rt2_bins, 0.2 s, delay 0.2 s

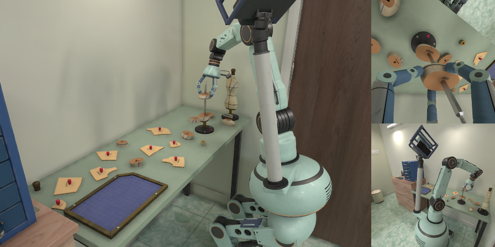R 382 -144 205, 3 34 -94, 2 94 34, 49, tips 0 -28 144, 31 15 146, -32 15 146. Base. Camera -318 1100 631, 52 -76 -39, -83 -56 0

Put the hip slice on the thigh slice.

0 128 128 103 128 128 128 193 128 128 128 128 128 128 128 128 128 128 128 128
